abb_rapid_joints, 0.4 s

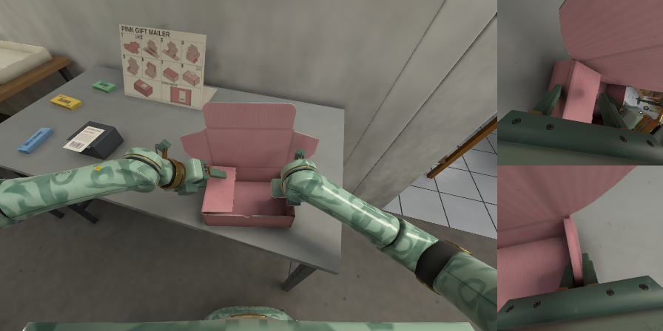R joints 37 25 -56 109 55 -115 95, 462 -121 813, 40 -5 -92, -1 -100 5, 11. L joints 61 51 -80 119 61 -53 95, 464 105 883, 41 -52 -75, 0 -83 56, 69. Torso joints 328. Base. Head 0 52. Camera 144 0 1357, 62 0 -79, 0 -100 0
T_ROB_R: MoveAbsJ [36.5,24.8,-56.0,109.1,54.9,-114.7,95.4], vmax, fine, tool0;
T_ROB_R: g_MoveTo 10.5;
T_ROB_L: MoveAbsJ [60.9,50.9,-79.8,118.8,60.9,-53.1,95.2], vmax, fine, tool0;
T_ROB_L: g_MoveTo 68.8;
Set_torso [327.7];
Set_base [0.0,0.0,0.0];
Set_head [0.0,52.0];

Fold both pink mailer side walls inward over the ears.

T_ROB_R: MoveAbsJ [36.7,23.7,-56.7,108.2,54.4,-117.1,96.7], vmax, fine, tool0;
T_ROB_R: g_MoveTo 0.0;
T_ROB_L: MoveAbsJ [66.7,40.0,-85.7,116.8,63.5,-81.0,107.5], vmax, fine, tool0;
T_ROB_L: g_MoveTo 62.4;
Set_base [-0.1,0.0,0.0];
